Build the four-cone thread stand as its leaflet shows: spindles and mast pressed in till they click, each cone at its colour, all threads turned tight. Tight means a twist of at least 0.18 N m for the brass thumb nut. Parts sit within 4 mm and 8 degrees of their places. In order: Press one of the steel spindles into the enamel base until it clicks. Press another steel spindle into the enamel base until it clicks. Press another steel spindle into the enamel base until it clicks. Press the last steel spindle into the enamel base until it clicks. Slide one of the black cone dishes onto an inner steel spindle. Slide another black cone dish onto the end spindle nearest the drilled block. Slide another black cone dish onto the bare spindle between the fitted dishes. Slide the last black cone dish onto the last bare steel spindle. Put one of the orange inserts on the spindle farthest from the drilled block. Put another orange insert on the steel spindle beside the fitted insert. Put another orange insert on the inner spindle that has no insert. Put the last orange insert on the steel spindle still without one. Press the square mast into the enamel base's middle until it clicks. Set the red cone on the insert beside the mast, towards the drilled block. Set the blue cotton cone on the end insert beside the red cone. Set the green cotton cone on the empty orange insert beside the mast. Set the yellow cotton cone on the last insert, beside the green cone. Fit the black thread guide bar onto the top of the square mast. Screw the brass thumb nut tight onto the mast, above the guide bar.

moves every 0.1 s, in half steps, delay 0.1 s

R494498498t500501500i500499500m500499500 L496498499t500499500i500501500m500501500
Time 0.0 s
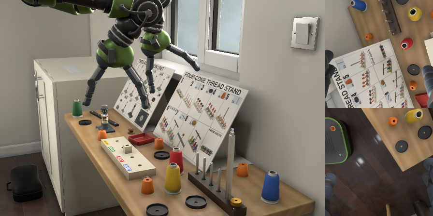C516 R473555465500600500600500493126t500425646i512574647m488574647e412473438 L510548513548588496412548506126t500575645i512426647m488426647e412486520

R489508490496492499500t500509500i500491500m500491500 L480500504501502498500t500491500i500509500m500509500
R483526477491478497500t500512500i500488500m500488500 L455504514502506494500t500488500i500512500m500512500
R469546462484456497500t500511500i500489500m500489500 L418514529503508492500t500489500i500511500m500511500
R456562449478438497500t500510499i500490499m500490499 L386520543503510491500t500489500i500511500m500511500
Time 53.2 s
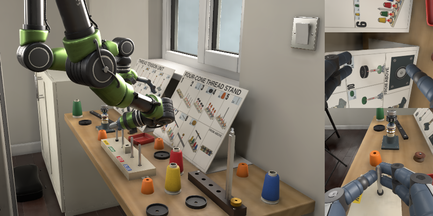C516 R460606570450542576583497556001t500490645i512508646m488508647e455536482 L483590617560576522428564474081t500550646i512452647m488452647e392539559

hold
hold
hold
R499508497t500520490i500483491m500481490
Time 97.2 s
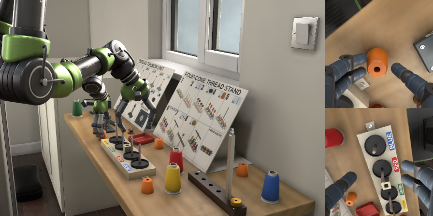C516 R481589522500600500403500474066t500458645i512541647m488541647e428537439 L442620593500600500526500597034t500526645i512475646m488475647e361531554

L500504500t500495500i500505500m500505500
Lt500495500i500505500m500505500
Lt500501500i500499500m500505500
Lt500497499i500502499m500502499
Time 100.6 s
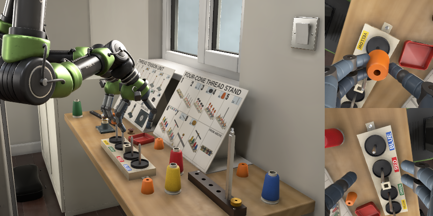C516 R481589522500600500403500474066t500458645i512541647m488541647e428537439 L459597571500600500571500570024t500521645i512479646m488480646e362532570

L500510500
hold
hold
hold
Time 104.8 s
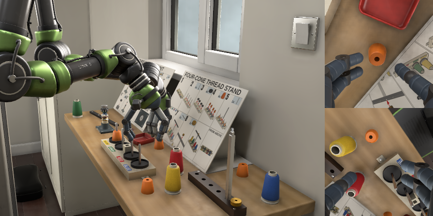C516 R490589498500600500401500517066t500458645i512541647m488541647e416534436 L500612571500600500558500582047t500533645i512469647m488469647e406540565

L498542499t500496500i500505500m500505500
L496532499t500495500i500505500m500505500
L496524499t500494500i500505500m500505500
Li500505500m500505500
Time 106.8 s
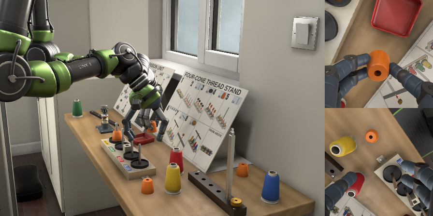C516 R490589498500600500401500517066t500458645i512541647m488541647e416534436 L491602569501600500564500577024t500521645i512480646m488480646e396540566

L396430434499532502500
L403462433499532502500
L418494444499530502500
L447520465499520502500
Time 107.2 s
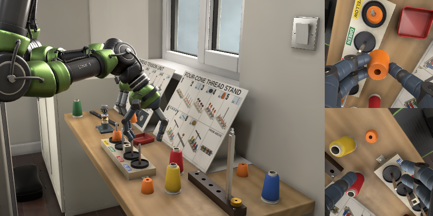C516 R489589498500600500401500517066t500458645i512541647m488541647e416534436 L473590558500600500577499563023t500520645i512480646m488481646e378537572

L472530482499512502500
L490524492
hold
L498504499
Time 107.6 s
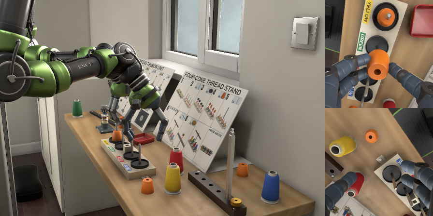C516 R490589498500600500401500517066t500458645i512541647m488541647e416534436 L468595555500600500582500557023t500520645i512480646m488481646e373535576

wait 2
L498500499
L496500499
L494502498
L496506499
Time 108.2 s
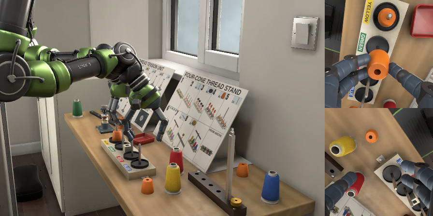C516 R490589498500600500401500517066t500458645i512541647m488541647e416534436 L467595555500600500582500557023t500520645i512480646m488481646e373535576

L498508499
L500510500
L500510500
L500510500
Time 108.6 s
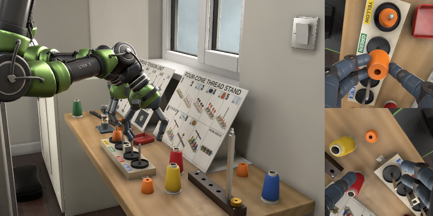C516 R490589498500600500401500517066t500458645i512541647m488541647e416534436 L467596555500600500582500557023t500520645i512480646m488481646e373535576

L498508499
hold
hold
hold
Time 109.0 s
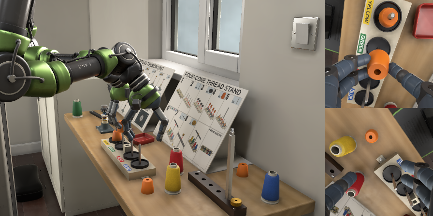C516 R490589498500600500401500517066t500458645i512541647m488541647e416534436 L467598555500600500582500557023t500520645i512480646m488481646e373535576

L500516500
L500534500
L500550500
L497554501
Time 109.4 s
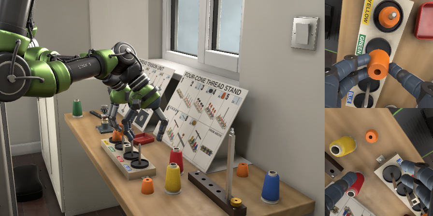C516 R490589498500600500401500517066t500458645i512541647m488541647e416534436 L467602555499600500582500557023t500520645i512480646m488481646e373535576

L497552501
L498546499
L498536499
L500526500
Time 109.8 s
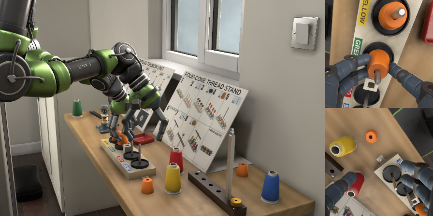C516 R490589498500600500401500517066t500458645i512541647m488541647e416534436 L467611555499600500582500557023t500520645i512480646m488481646e374536575

L500514500
L500506500
hold
hold
L500500500
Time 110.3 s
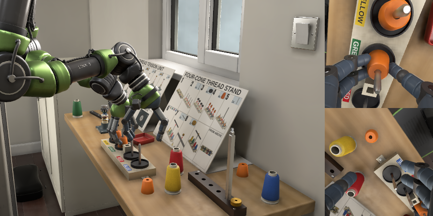C516 R489589498500600500401500517066t500458645i512541647m488541647e416534436 L467613555500600500582500557023t500520645i512480646m488481646e375536575

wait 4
Lt500491497m500508497
hold
hold
R498510482500518500500t500505500i500495500m500495500 Lt500494498i500505499m500505498
R496524463500534500500 L498502499501498498500t500498500i500502500m500502500
R502550444500546500500t500505500i500495500m500495500 L498504499t500501500i500499500m500499500
R513572439500550500500t500505500i500495500m500495500 L498500499t500502500i500498500m500498500
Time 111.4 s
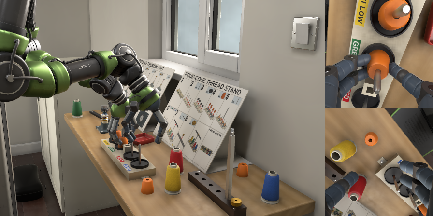C516 R489591495500600500403500526059t500461645i512538647m488538647e415533435 L467613555500600500582500558023t500521645i512480646m488481646e375536575

R519584450500546500500t500505500i500495500m500495500 L498482499t500503500i500496500m500496500
R521580469500540500500 L495458502500498500500t500504500i500495500m500495500
R515566486498526499500 L485434512500494500500t500506500i500493500m500492500
R508550496498514499500t500506499i500495499m500495499 L472418526499488502500t500505500
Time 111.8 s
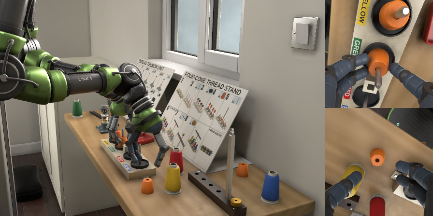C516 R492605486500600501415499552049t500466645i512533647m488533647e413534440 L467610555500600500581500558030t500525645i512476646m488477646e374536576

R500528500t500501500i500499500m500499500 L457408546499482502500
R498512499 L446408564500476500500t500502500
Ri500502500 L447430581500470500500
Rm500501500 L457462595502466501500
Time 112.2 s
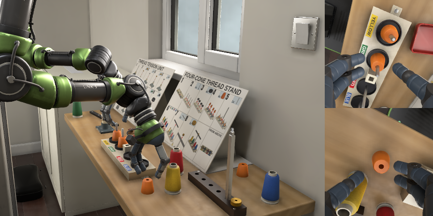C516 R493611486500600500418500558044t500469645i512530647m488530647e415535442 L460595562500600500575500566041t500529645i512471646m488471646e365533576

Rt500499500 L469502608502464501500
L482532612502464501500
L490544596502470501500
L496540573502476501500
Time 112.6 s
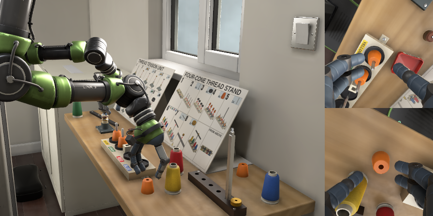C516 R493611486500600500418500557047t500468645i512532646m488531647e415535442 L454592580500600499559501581042t500530645i512471646m488471646e358530564

L498526542
hold
hold
hold
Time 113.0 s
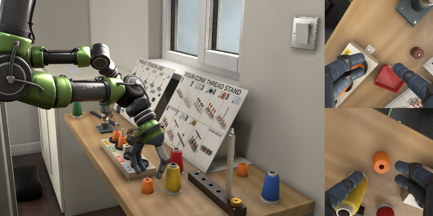C516 R493611486500600500418500557047t500467645i512532646m488531647e415535442 L454598590500600500550501586042t500530645i512471646m488471646e361531557

hold
R497518501
R496534501t500504500i500496500m500496500
R496544501t500505500i500495500m500495500
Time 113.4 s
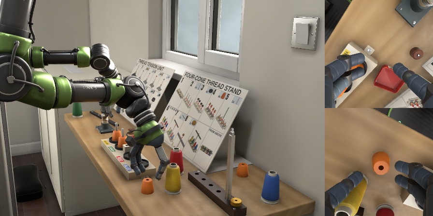C516 R493613486500600500418500558047t500468645i512532646m488531647e415535442 L454598590500600500550500586042t500530645i512471646m488471646e361531557

R498540499m500495500
R498532499t500505500i500495500m500495500
R498524499t500505500i500495500m500495500
Rt500505500i500495500m500495500
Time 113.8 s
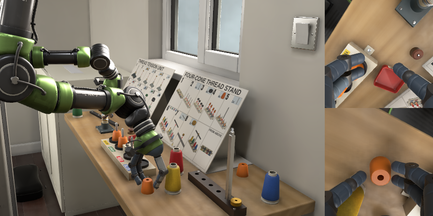C516 R492620486500600500418500557035t500474645i512526646m488525647e417536443 L454598590500600500550500586042t500530645i512471646m488471646e361531557

Rt500505500i500495500m500495500
Rt500505500i500495500m500495500
R500500500t500501500i500499500m500499500
Rt500504499i500497499m500497499
Rt500508497i500494498m500494498
Rt500511496i500492497m500491497
Rm500492497
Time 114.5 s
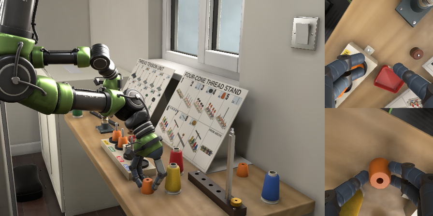C516 R492621486500600500418500557026t500478645i512522647m488521647e417536443 L454598590500600500550500586042t500530645i512471646m488471646e361531557

Rt500510497i500491498m500491498
R498496499
R496476501501498498500
R490452505503492499500m500491497
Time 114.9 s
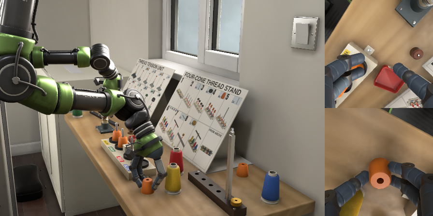C516 R492621486500600500418500557025t500479645i512521647m488520647e417536443 L454598590500600500550500586042t500530645i512471646m488471646e361531557

R470424519502480501500
R448404539504466501500t500508498m500494498
R436394558506452500500t500507498i500493498m500496499
R435392577506444500500t500508497i500492497m500495498
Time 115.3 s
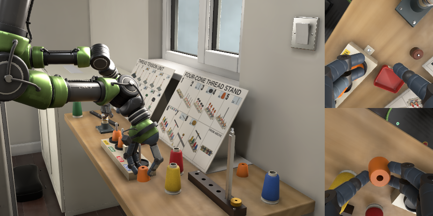C516 R488609489500600501412500548023t500479645i512521647m488519646e414533437 L454598590500600500550500586042t500530645i512471646m488471646e361531557

R449402599504436499500t500510497i500491497m500494498
R465418619500434500500m500493498
R482444638498434499500
R492470647496440499500
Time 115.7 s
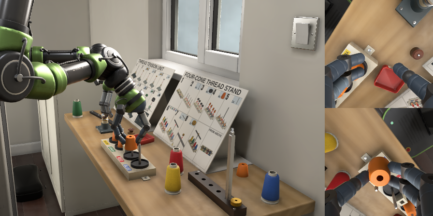C516 R478592505500600503401500513023t500480645i512521647m488519646e422533429 L454598590500600500550500586042t500530645i512471646m488471646e361531557

R494500633496450501500
R494520608496462501500
R496534566498474499500
R498538531500486500500
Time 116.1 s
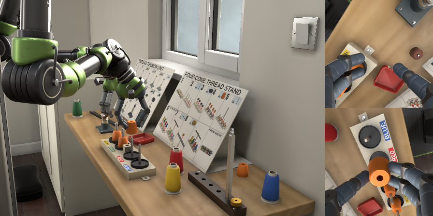C516 R477590529500600500402500480023t500480645i512521647m488519646e432538444 L454598590500600500550500586042t500530645i512471646m488471646e361531557

R499528508
Rt500508497m500495498
Rt500506499i500493498m500496499
hold
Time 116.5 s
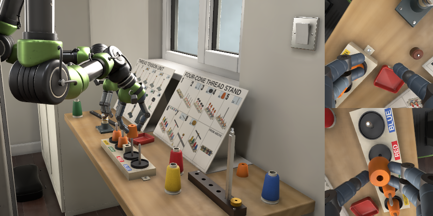C516 R477595534500600499403500474023t500480645i512521647m488519646e434539447 L454598590500600500550500586042t500530645i512471646m488471646e361531557

R498500499t500506498
Rt500507498
R496500499
R496502499
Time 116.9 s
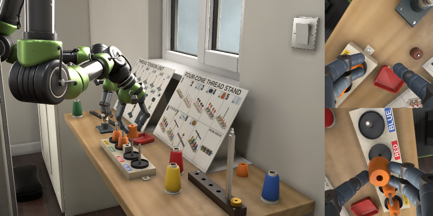C516 R477595534500600500403500474024t500479645i512521647m488519646e434539447 L454598590500600500550500586042t500530645i512471646m488471646e361531557

R496504499
R498506499
R498508499
R500510500
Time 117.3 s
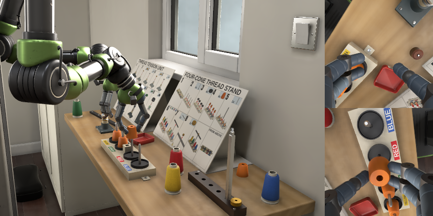C516 R477596533500600500403500474024t500479645i512521647m488519646e434539447 L454598590500600500550500586042t500530645i512471646m488471646e361531557

R500510500
R500508500
hold
R498502499
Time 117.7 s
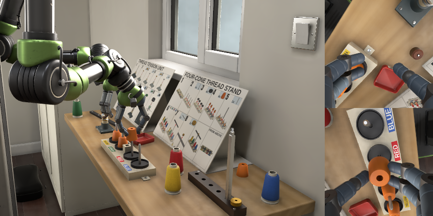C516 R477598534500600500403500474024t500479645i512521647m488519646e434539447 L454598590500600500550500586042t500530645i512471646m488471646e361531557

hold
hold
hold
R500516500
R500534500
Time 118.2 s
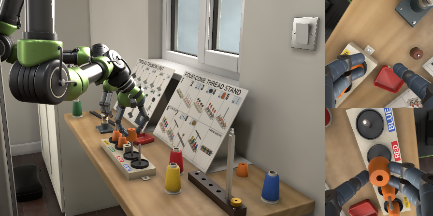C516 R477598534500600500403500474024t500479645i512521647m488519646e434539447 L454598590500600500550500586042t500530645i512471646m488471646e361531557

R501548498
R501554498
R499552497
R498546499
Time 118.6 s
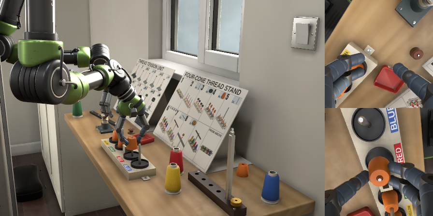C516 R477607534500600500403500474024t500479645i512521647m488519646e434539448 L454598590500600500550500586042t500530645i512471646m488471646e361531557

R498536499
R500526500
R500514500
hold
